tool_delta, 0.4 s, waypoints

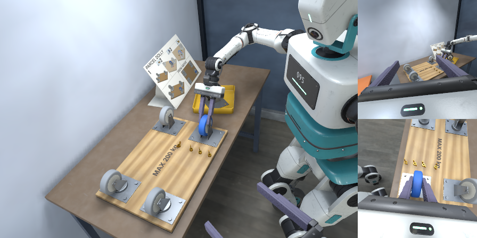R 1 795 914, -26 85 -46, -87 0 49, 30. L 47 492 286, -54 7 84, 84 -3 55, 128. Base. Camera 919, -10 64 76, 99 15 0

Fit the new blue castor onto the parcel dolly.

R500500500500500500518 L500500500 B500500500
